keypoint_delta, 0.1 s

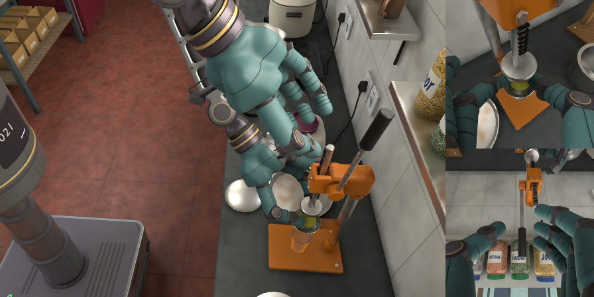R 146 448 443, 64 77 -4, 6 0 100, 55, tips 0 -43 232, 37 40 235, 0 41 234, -37 41 234. L 207 820 496, 61 62 -49, -63 1 -77, 30, tips 0 30 232, 37 -124 232, 0 -27 234, -37 -125 232. Camera 1024, -1 75 66, 100 1 0

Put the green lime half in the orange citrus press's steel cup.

R501500500499500496500500505t500499501i500500500m500500500r500500500 L499506499511500512492500490t500497499i500490495m500505498r500490495
